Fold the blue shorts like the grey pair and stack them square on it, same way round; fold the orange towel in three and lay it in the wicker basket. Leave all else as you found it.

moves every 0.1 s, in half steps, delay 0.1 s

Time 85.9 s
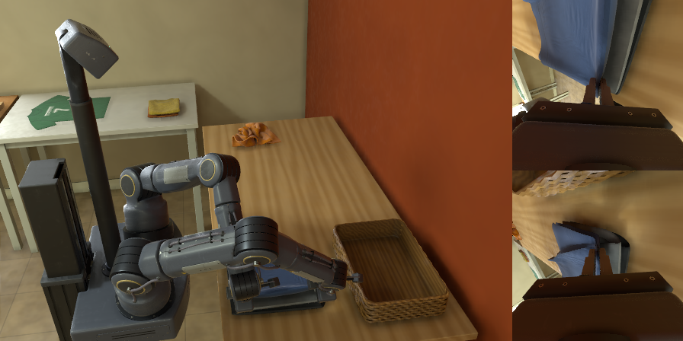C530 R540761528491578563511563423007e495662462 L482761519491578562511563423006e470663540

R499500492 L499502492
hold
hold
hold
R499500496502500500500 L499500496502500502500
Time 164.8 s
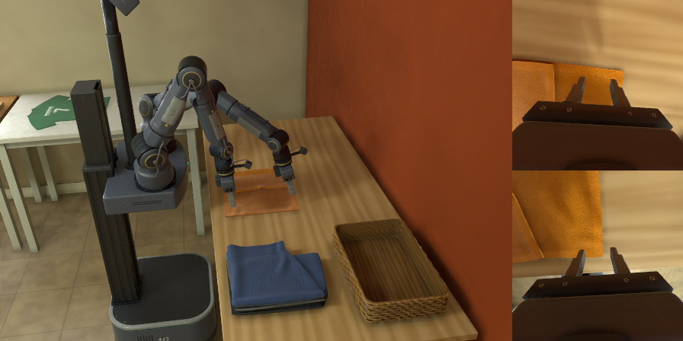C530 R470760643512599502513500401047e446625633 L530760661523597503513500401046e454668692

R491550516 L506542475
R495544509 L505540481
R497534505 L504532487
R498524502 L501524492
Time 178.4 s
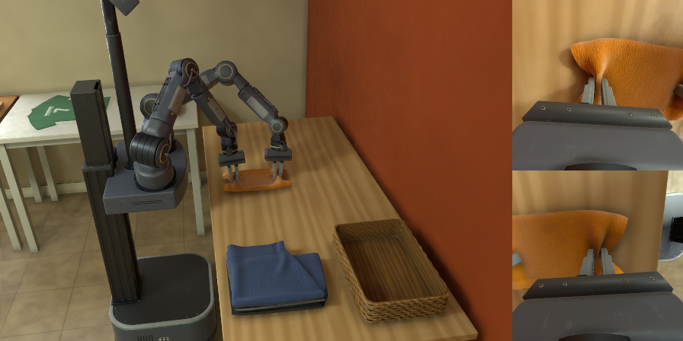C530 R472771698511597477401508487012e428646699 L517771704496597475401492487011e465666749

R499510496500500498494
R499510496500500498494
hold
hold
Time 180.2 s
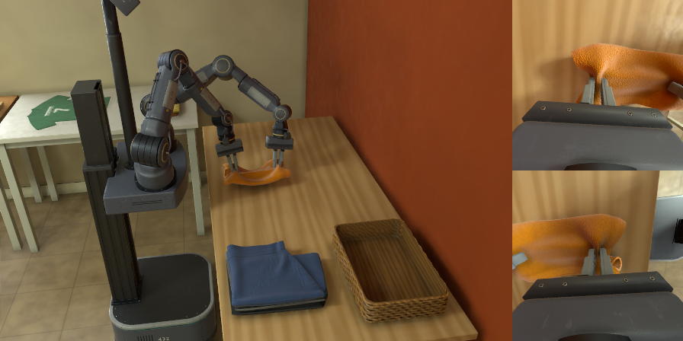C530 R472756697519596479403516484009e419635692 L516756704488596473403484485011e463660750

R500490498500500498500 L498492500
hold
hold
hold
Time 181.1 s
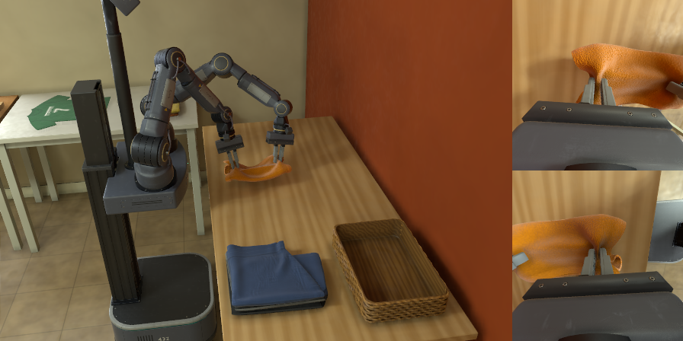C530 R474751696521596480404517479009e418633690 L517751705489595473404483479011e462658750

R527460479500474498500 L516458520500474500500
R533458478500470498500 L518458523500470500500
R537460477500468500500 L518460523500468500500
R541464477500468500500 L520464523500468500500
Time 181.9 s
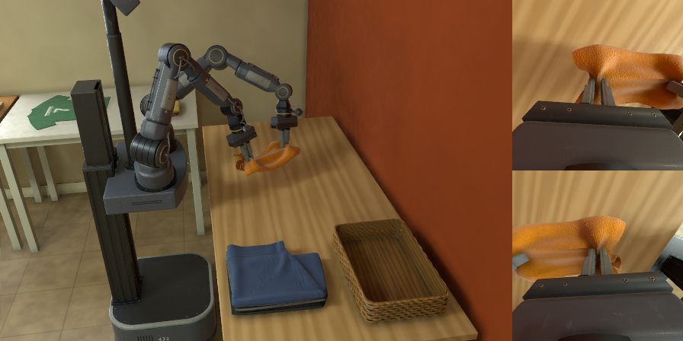C530 R490737688528596491420518442009e425623670 L526737714501595470420482442011e456650754

R557480480500468500500 L523480518500466500500
R560482482500468500500 L523480518500466500500
R562482483500466498500 L525482518500466500500
R562484485500466498500 L525484516500466500500
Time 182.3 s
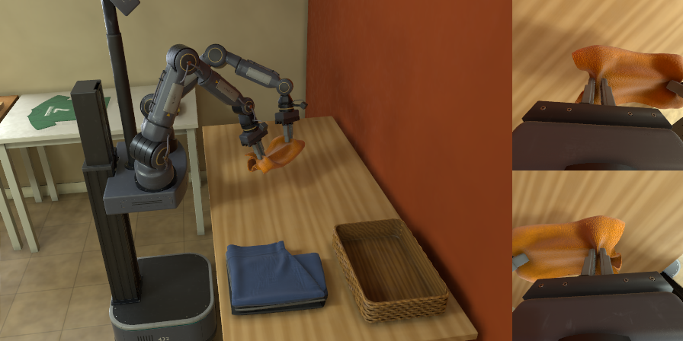C530 R502733684529596497436517425009e434622660 L531733718507596471436482425011e455649753

R567484487500466500500 L525486516500464500500
R567486487500468500500 L523486514502466500500
R567488487500466500500 L523488514502466500500
R565490489500466498500 L520488511500466500500
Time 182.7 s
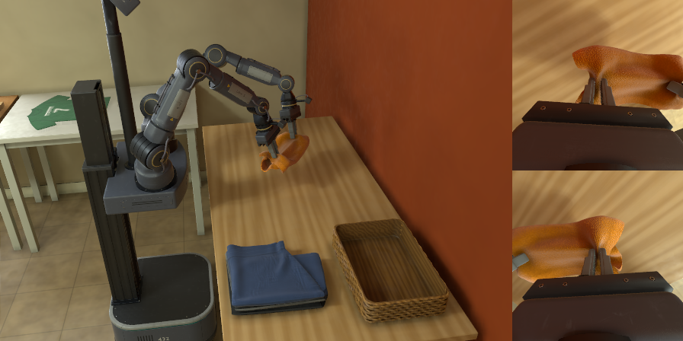C530 R517731681529596504456517412008e443625651 L536730722514596474456483412010e455648751

R567490491500468498500 L520490511500466500500
R568492492500468500500 L520490509500466498500
R566492495500468500500 L519492507502468500500
R568492494500468500500 L519492505502468500500
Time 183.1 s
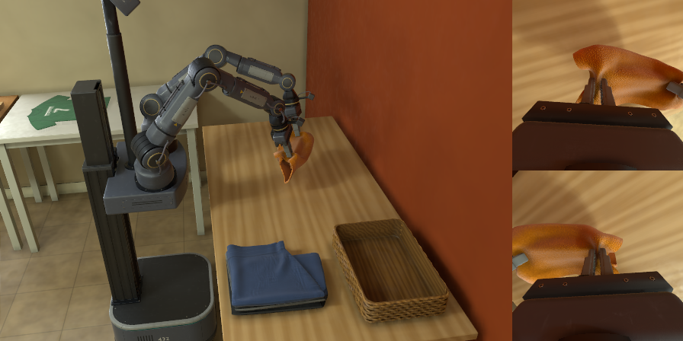C530 R531729680527596511477517404008e453631644 L541729724520595478478482404010e455648749

R566494497500468498500 L519494503500468500500
R569494498500468498500 L519494503500468500500
R567494501500468500500 L518494501500468500500
R565494501500468500500 L518494501500468500500
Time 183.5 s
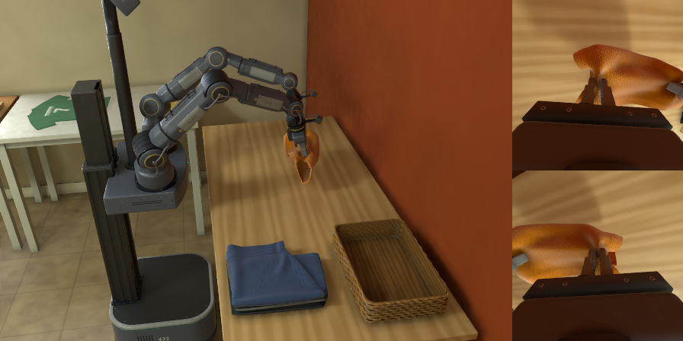C530 R546728679524596517499517402008e463640641 L545728724524596483500483402010e456648745

R557496502500472498500 L516496499500472500500
R549496502500478498500 L514498500502478500500
R533498502500484498500 L510496498502484500500
R523498502500488498500 L506496499500488500500
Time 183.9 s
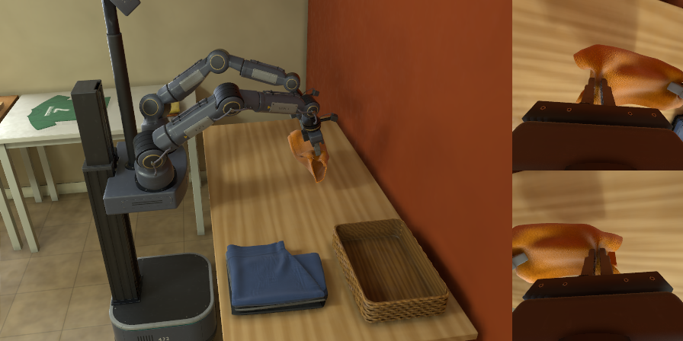C530 R557727680521596521517517403008e472652641 L549727724527596488517483403010e458650741

R510498500
hold
hold
hold
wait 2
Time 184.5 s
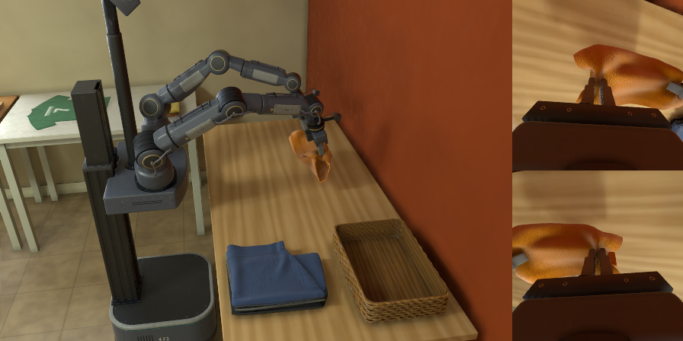C530 R560727680520596522521517404008e475656642 L550727724527596488521483404010e458650740

R496498501 L496498503
hold
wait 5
B501496500
B502489499
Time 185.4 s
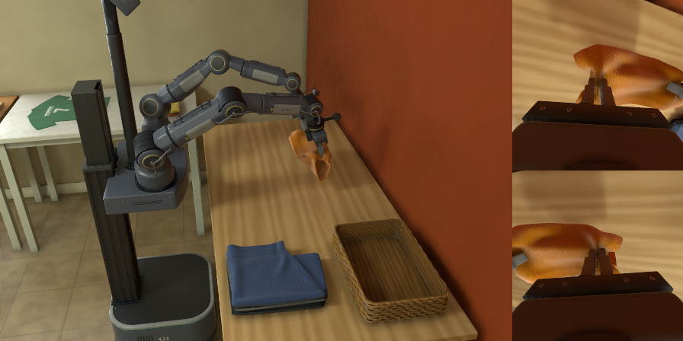C530 R560727680520595522521517404008e474656642 L550727724527596488521483404010e458650740

B504481498
B505473497
B507466497
B509459497
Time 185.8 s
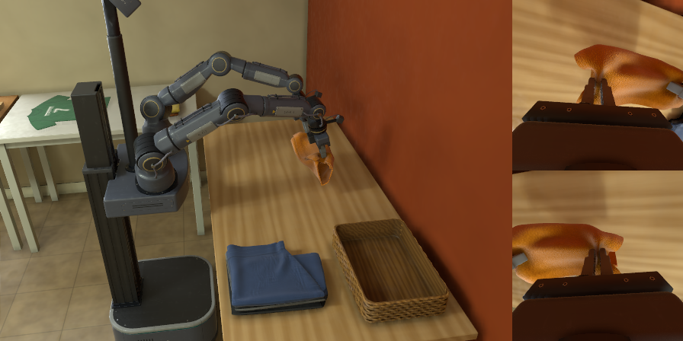C530 R562727673521596521520517404008e477656635 L552727717527596488520482404010e461650733

B510453496
B511447495
B512441494
B512438494
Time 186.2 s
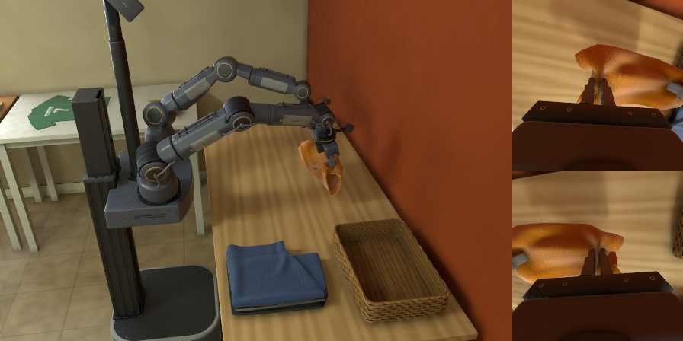C530 R568727652521596521519517403008e482656615 L559727697527596488519482403010e468650713

B513432494
B514431494
B515430494
B515427494
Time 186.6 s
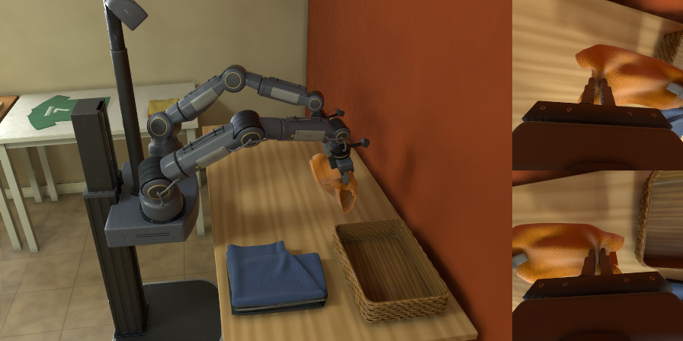C530 R576727622521595521517517403008e490656586 L568727666527596488517483403010e477650685

B515426494
B514429493
B514429493
B514432494
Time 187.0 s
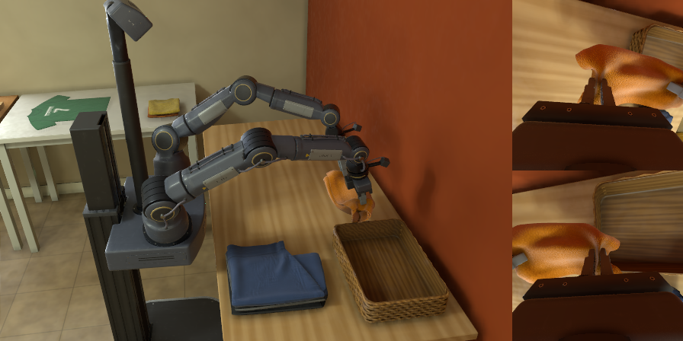C530 R585727588522595520516517403008e498656555 L578727633526596487516483403010e487650654

B513434494
B513438494
B512443495
B511448495
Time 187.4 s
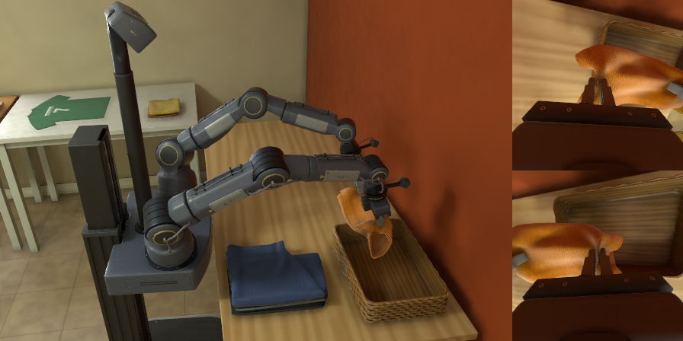C530 R592727558522595520514517403008e505656526 L586727603526596487514483403010e495650625

B509456496
B507462497
B506470497
B505476498
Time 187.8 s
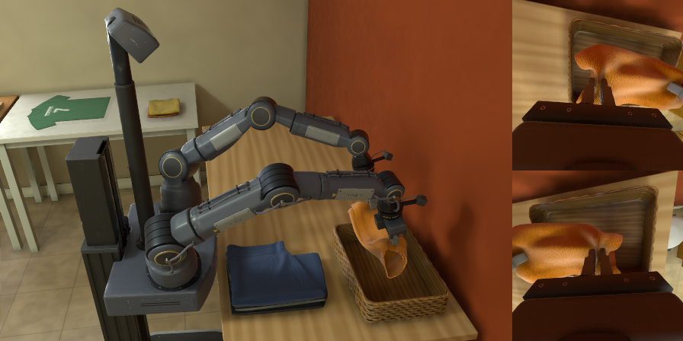C530 R597727537522595520513518402008e509656506 L591727582526596487513483402010e501650605

B503485499
B501492499
hold
hold
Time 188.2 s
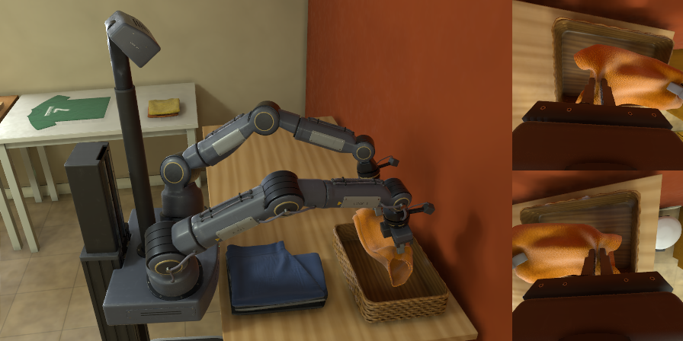C530 R599727529522595520513517402008e511656498 L593727574526596486513483402010e503650598

hold
hold
hold
hold
hold
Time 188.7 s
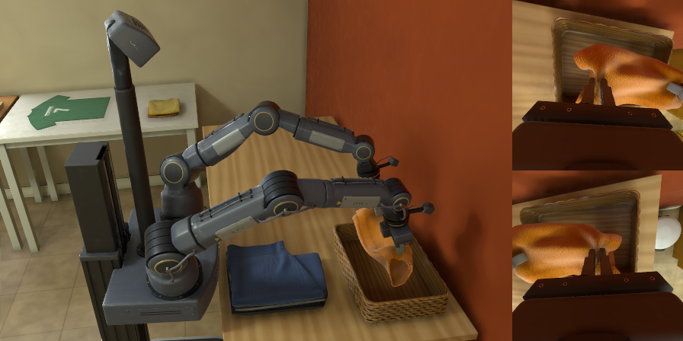C530 R599727529522595520513517402008e511656498 L593727574526596486513483402010e503650597

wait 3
R498506500 L498506500
R500514500 L500516502
R504526499 L503530504502498500500
R506534501 L505536503
R504542501498500500500 L504542501
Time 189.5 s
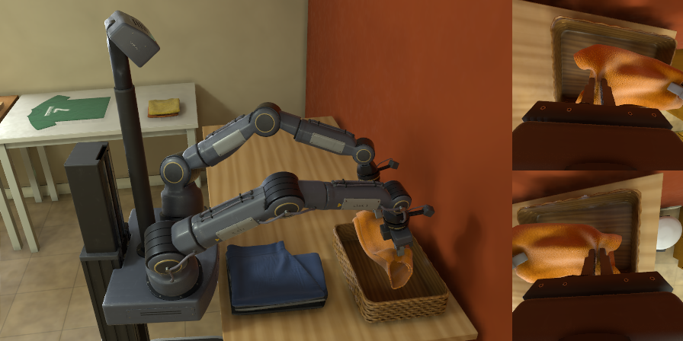C530 R599730529522595520513517402008e512658498 L594731574526596487513483402010e504652597

R504546501 L505544503502500500500
R504546501 L504546501
R502546500498500498500 L504546501502500500500
R502542500 L502542502502500500500
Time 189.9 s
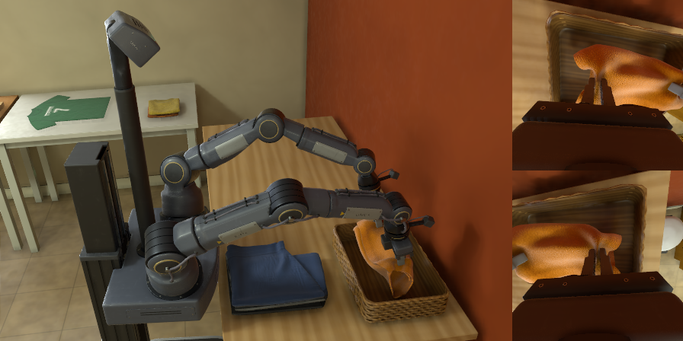C530 R601740529522596519513517402008e514663500 L595740574526596488513484402010e507657596

R500542500496500501500 L501540504504500499500
R502542500 L500544502
R500542500498500498500 L500542502504500499500
R500540500498500498500 L500540502
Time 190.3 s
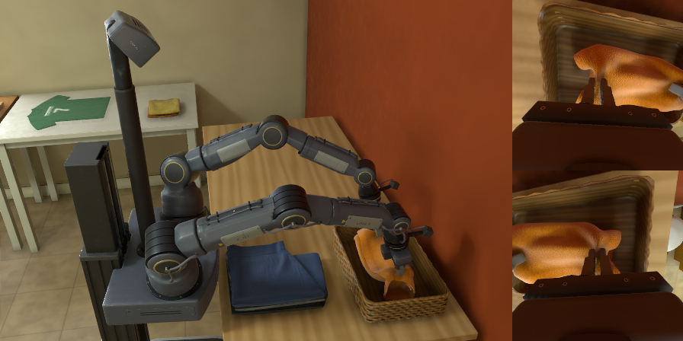C530 R602750530522596517513515402008e516669501 L596750575526596489513485402010e510662595

R500536500496500499500 L500536500504500501500
R498532500496500499500 L498534500
R498530500496500499500 L498530500504500499500
R496528501 L496528503504500499500
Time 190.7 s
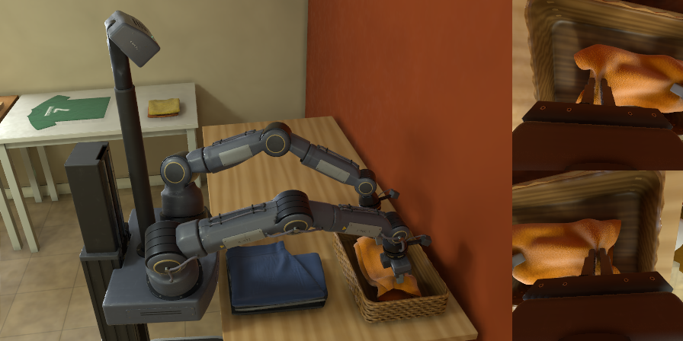C530 R602758530522596515513513402008e518673502 L597758574525596491513487402010e512668594

R496526499496500499500 L496526501
R496524499 L496526501504500501500
R496524499 L496522501
R496518499498500500500 L494518501504498499500
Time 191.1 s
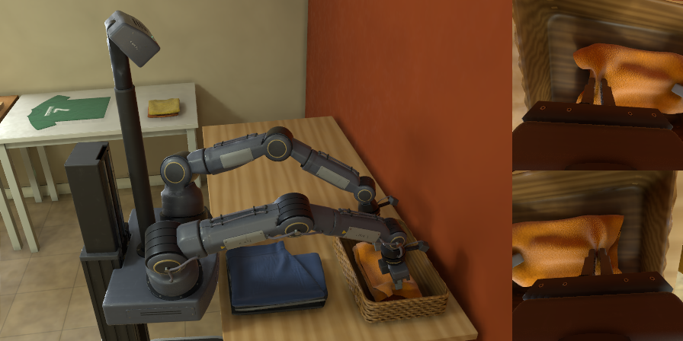C530 R602764530523596513513511401008e518676504 L596764575525597493513489401010e513671593

R496514499496500499500 L494512501
R496508501 L496508501502500500500
R496506501 L496508501
R496504499 L496506503502500502500
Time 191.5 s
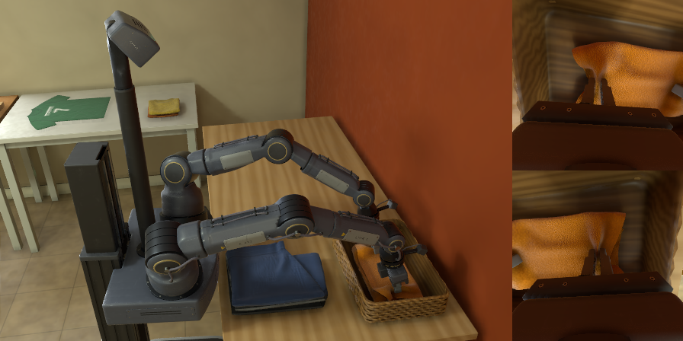C530 R602767530524596512513509401008e519677504 L596767574526596494513490401010e513672592

L496504503
hold
L496498501
R496502501
R496504501498500500500 L498502500502500500500
R496508501496500501500 L498504500504500499500
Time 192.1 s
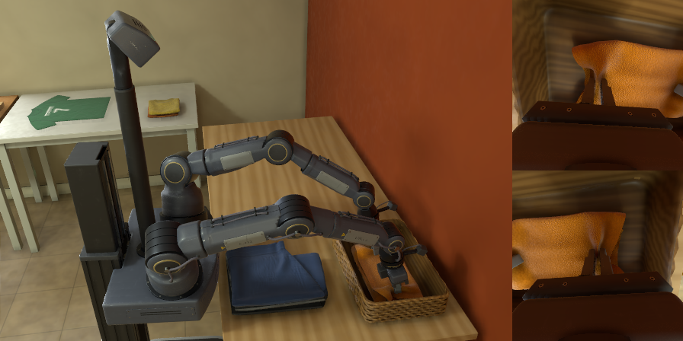C530 R602767529524596512513509401008e519677504 L596768574525597495513491401010e513673592

R496508501494500501500 L496504503506500501500
R496506499494500501500 L496502503506500501500
hold
hold
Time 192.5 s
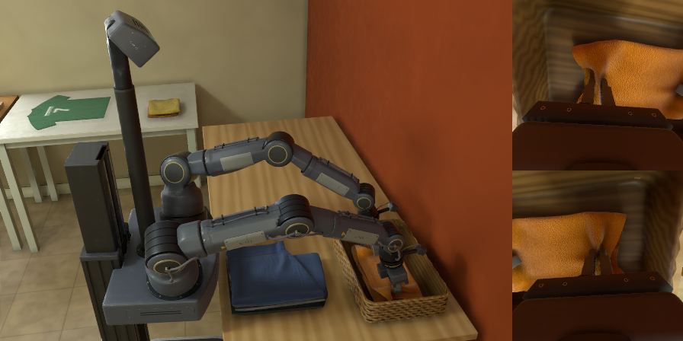C530 R602768529524597509513506401008e519678506 L596768575525597497513494401010e513674590

R496504499498500500500
hold
R496504499498500500513 L498502502502500500510
R495504497 L497502507
R497504492496500501523 L495500509504500501520
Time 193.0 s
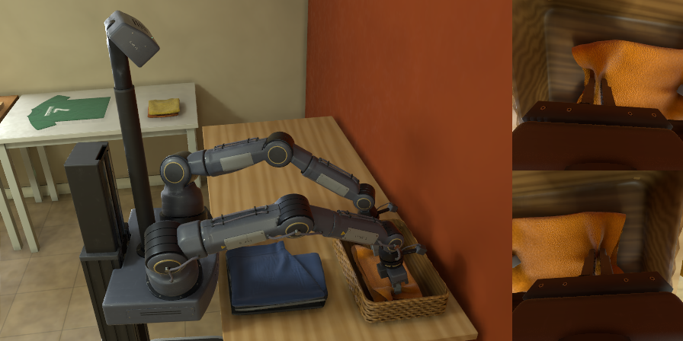C530 R602768529524597508513505401008e519678506 L596769575525597498513494401011e513674590

R496504489494500501500 L496500511506500501500
R496502490494500499520 L497500509506500501510
R498500490494500499500 L496500511506500501500
R498500490496500499510 L496500511504500501510
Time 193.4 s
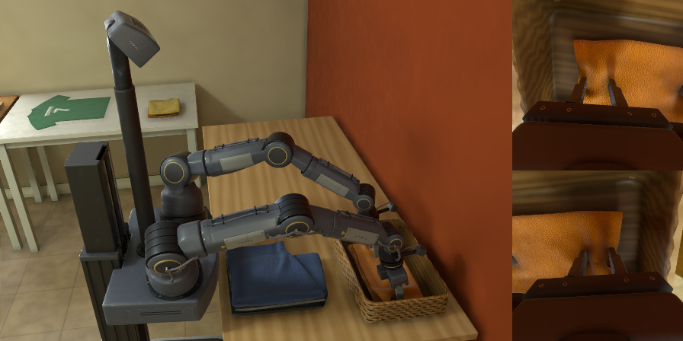C530 R602769527524597505513502401041e519678506 L595769577524597501513498401040e513674589

R498500490 L496500511
R499498492 L498498511
R499498492 L497498509
R499496494 L497498505
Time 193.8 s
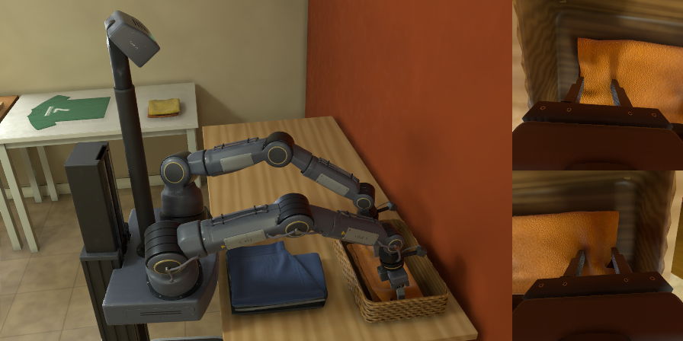C530 R602769525524597504513501401051e519678506 L595769579524597503513500401050e513674590

R497492496 L498492502
R498484498 L498482502
R498468500 L498466500
R498452500 L498452498
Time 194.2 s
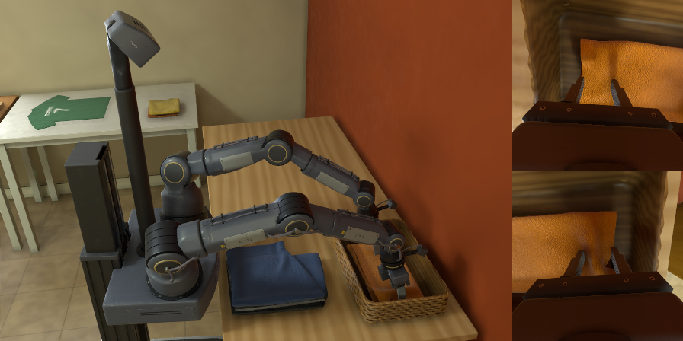C530 R602767525524597504513500401050e518677506 L595767579524597503513500401050e513673590

R498436500 L498436498
R496432501 L498432500
R498442500 L498442500
R498456500 L498456500
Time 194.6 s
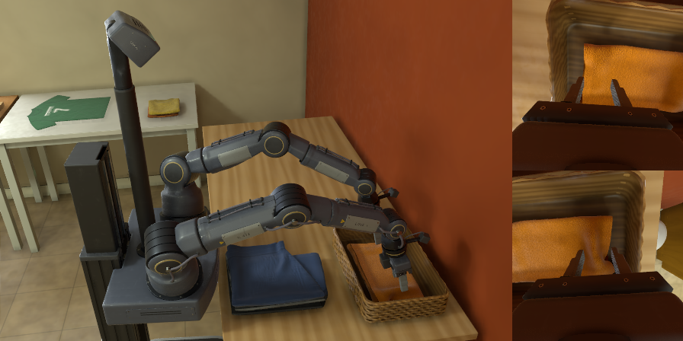C530 R602754525524597503513500401050e517670505 L595754579524597503513500401050e511666590

R498478500 L498478500
R498490500
hold
hold
R498502498500500500460 L494490501
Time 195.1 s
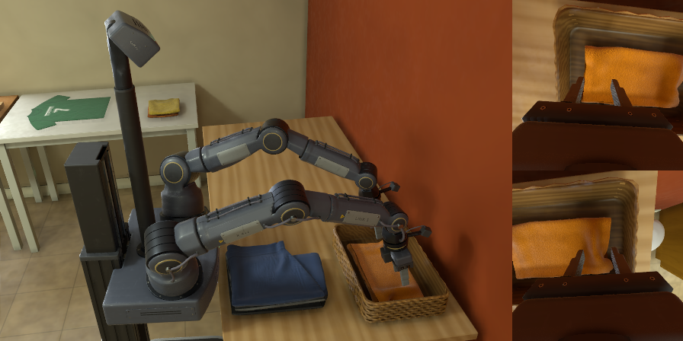C530 R602750525524597503513500401050e516667505 L595750579524597503513500401050e509663591

R499510494500500500460 L490480502
R502520487500500500460 L484468503
R503530483 L481460505500500500540
R503534483 L477454506500500500540
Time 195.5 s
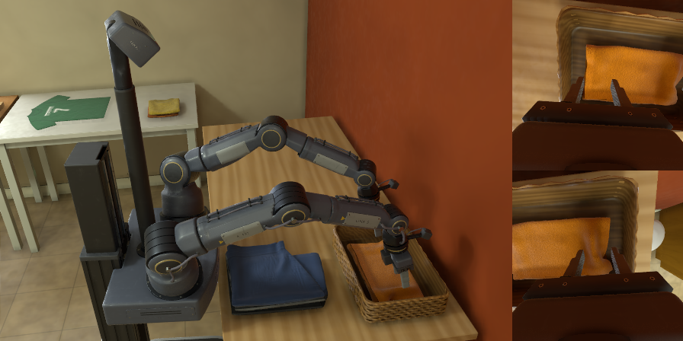C530 R603752524524597503513500401050e516669505 L594747580524597503513500401050e508660591

R500536488500500500464 L475452506500500500540
R501532492 L473454507500500500540
R499536492 L469456507500500500540
R499536494 L467462508498500500527
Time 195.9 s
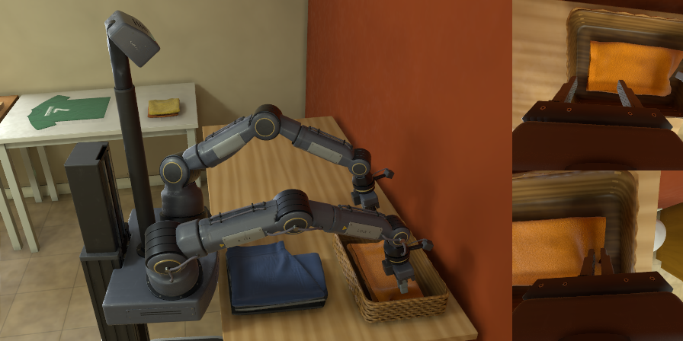C530 R603760521524597503513500401007e518674503 L589737581524597503513500401083e503651593

R499536496 L467466508496500501500
R500528500 L465468506494500503500
R498514500 L462470504494500503500
R497506496 L458470505494500503500
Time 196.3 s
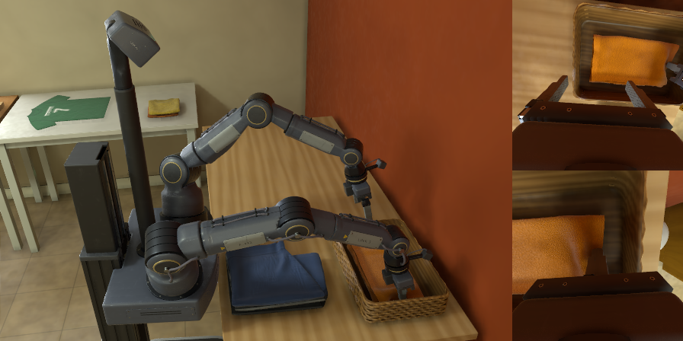C530 R604767520524597503513500401000e519679503 L582730582523597501513497401110e497642596

R497500492 L457468507492500503500
R498498490 L457470507492502503500
R498498490 L455472510492502503500
R498498490 L454474506492500503500
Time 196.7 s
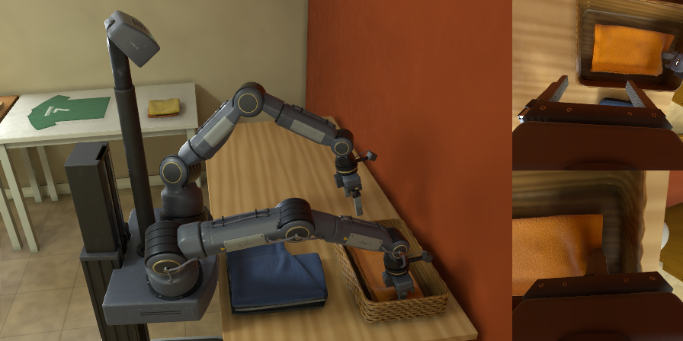C530 R604768519524597503513500401000e519679503 L574724584521598496512493401110e491635601

R498498490 L452474506494500501500
R499498492 L450476506494500501500
R499496494 L449478509492500503500
R500488498 L445480509492500503500
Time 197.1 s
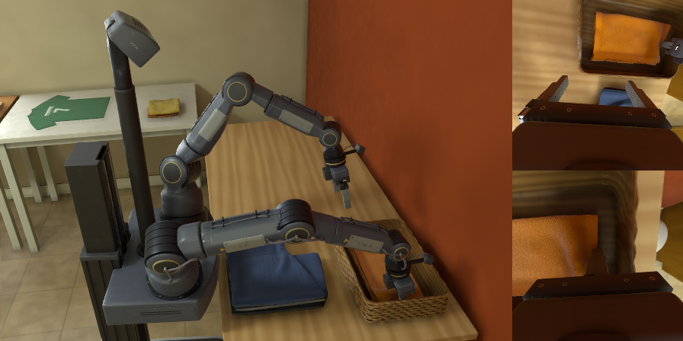C530 R604768517524597503513500401000e519679502 L564719585520597491512488401110e483629606

R498478500 L445482509494500503500
R494456503 L442482508494500503500
R489436508500500500533 L442484508492500503500
R486420513 L446488507492500503500
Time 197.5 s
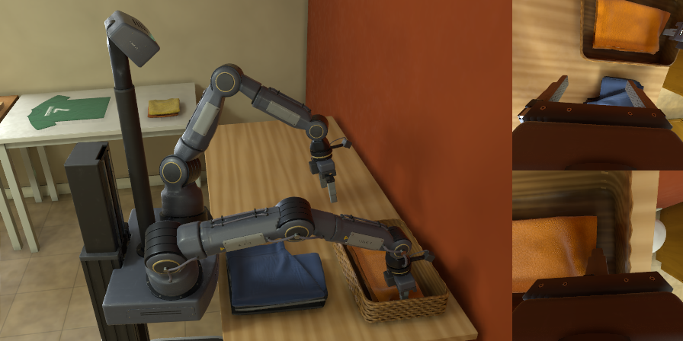C530 R604764517524597503513500401000e519676501 L553715587518597486513484402110e474623611

R481418518500500500540 L452492506
R479432520500500500540 L464494504496502501500
R479446518500500500540 L472496503
R484472513500500500533 L484498503498500502500
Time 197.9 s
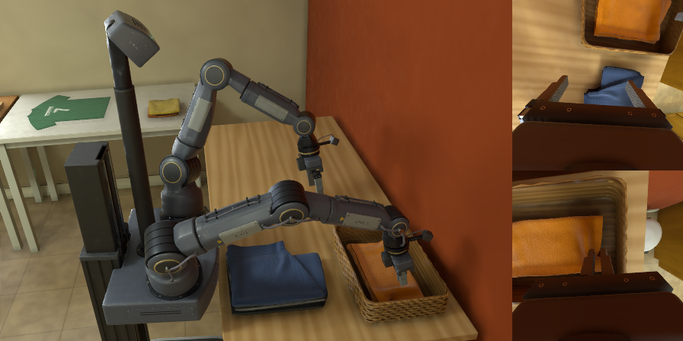C530 R601748520524597504513500401018e515664502 L544714588517597482512480403110e466620616

R492488503
hold
hold
R498498500
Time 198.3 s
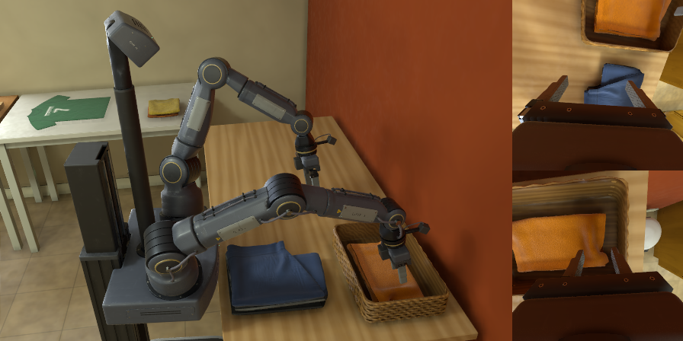C530 R599745522524597503513500401051e513661502 L542714589516597481513479403110e465620616

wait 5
L500498498
hold
hold
hold
R500504500500500500460
R504512499500500500460
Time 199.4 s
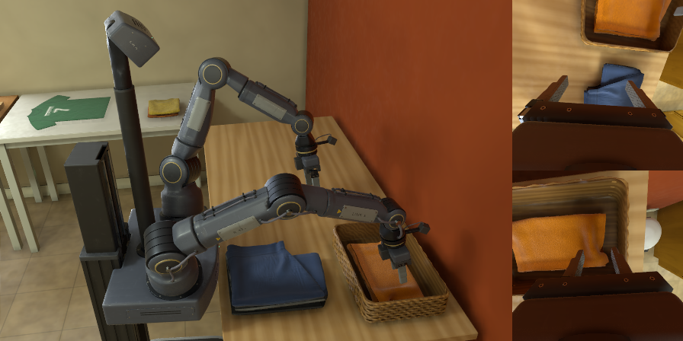C530 R599745522524597503513500401051e513661502 L542713588516597481513479403110e465620616

R508524497500500500460
R508532497
R510536496500500500461
R508540499
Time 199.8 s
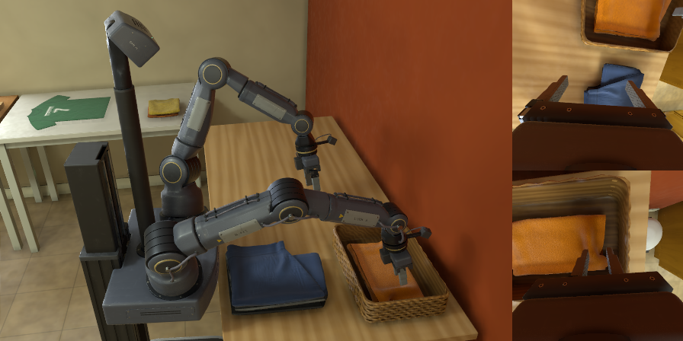C530 R601749521524597503513500401025e515665503 L542713588516597481513479403110e465620616

R508542499
R506544499
R504544497
R502542498
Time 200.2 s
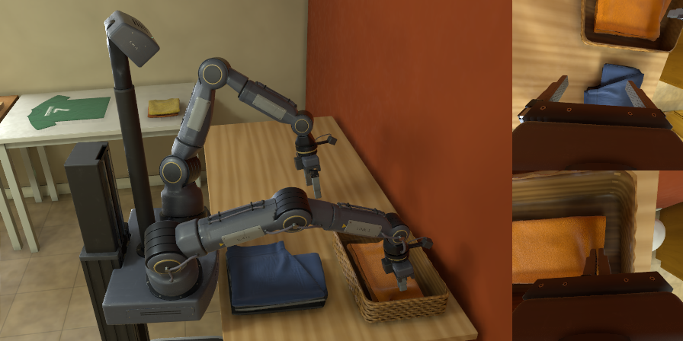C530 R603759521523597503513500401000e517673504 L542713588516597481513479403110e465620616

R500538498
R500532500
R500522500
R498516498
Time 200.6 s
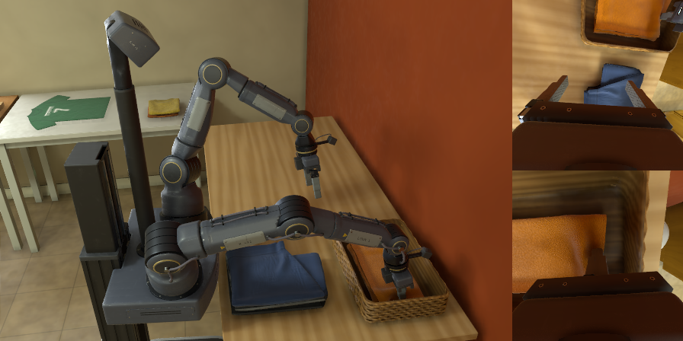C530 R604767521524597503513500401000e519679504 L542713588516597481513479403110e465620616

R498508498
hold
hold
hold
